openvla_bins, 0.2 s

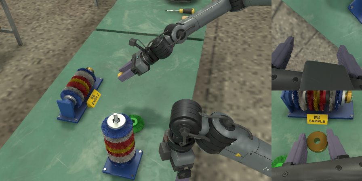R -56 -69 1121, -76 46 46, 3 -68 73, 41. L 102 221 731, -6 76 65, -23 -64 73, 94. Base. Camera 850, -6 -74 -67

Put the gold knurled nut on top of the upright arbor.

126 136 90 126 112 114 82 128 128 128 128 128 128 255 128 128 128
